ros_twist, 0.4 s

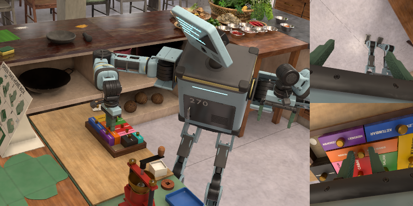R 386 -404 879, -1 1 -100, -57 -82 0, 30. L 355 306 1104, 1 0 -100, 0 -100 0, 110. Base. Camera 1802 228 1875, -84 -25 -48, -33 94 9

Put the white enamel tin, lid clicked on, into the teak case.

right_twist: {linear: {x: -0.015, y: -0.011, z: 0.057}, angular: {x: -0.02, y: -0.01, z: -0.02}}
right_gripper: {position: 0.030}
left_twist: {linear: {x: 0.000, y: 0.000, z: 0.000}, angular: {x: 0.00, y: 0.00, z: 0.00}}
left_gripper: {position: 0.110}
cmd_vel: {linear: {x: 0.000, y: 0.000}, angular: {z: 0.000}}
